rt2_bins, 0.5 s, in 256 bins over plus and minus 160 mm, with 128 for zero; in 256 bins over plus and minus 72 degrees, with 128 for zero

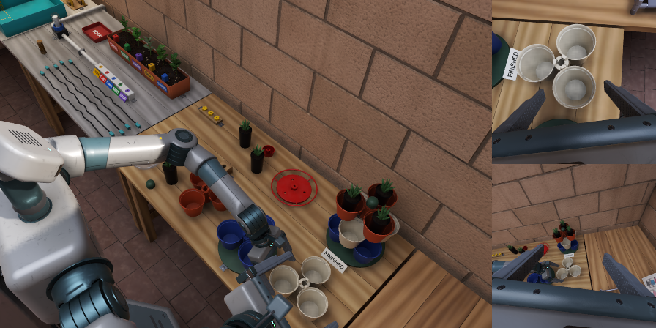R 409 -472 659, 80 18 -57, 1 -96 -29, 128. L 591 -234 96, 19 -42 -88, -91 -42 0, 128. Base. Camera 152 -647 1340, 37 53 -76, 84 -55 2

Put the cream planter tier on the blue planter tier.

0 128 128 128 128 128 128 0 135 114 100 128 128 128 0 128 128 128
